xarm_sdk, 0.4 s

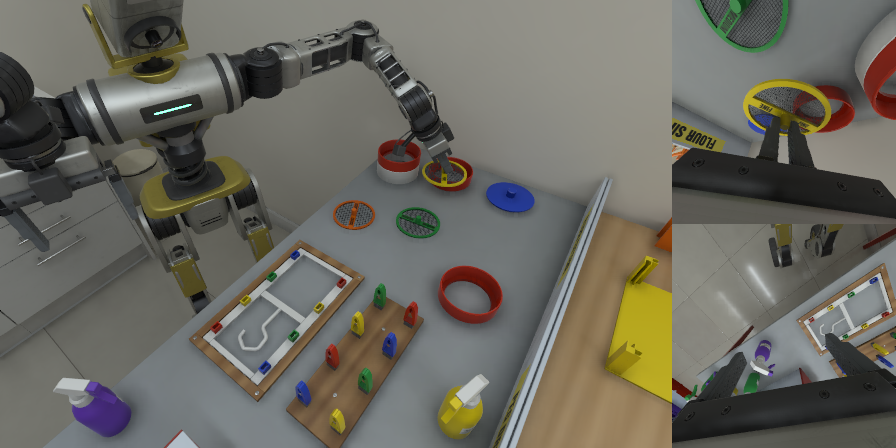R 356 -189 314, 0 0 -100, 0 100 0, 110. L 346 572 116, 21 46 -86, -91 42 0, 13. Base. Camera 874 -64 675, -62 35 -70, 52 86 -3
right.set_servo_cartesian([356.5, -188.6, 313.7, 179.9, 0.0, -180.0])
right.set_gripper_position(850)
left.set_servo_cartesian([346.3, 572.0, 115.7, 179.9, 30.4, -114.6])
left.set_gripper_position(98)
base.move(0.0, 0.0, 0.0)

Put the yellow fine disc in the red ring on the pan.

right.set_servo_cartesian([356.3, -188.5, 314.1, 179.9, 0.0, -179.9])
left.set_servo_cartesian([246.7, 563.0, 127.5, 179.5, 29.9, -101.4])
left.set_gripper_position(0)
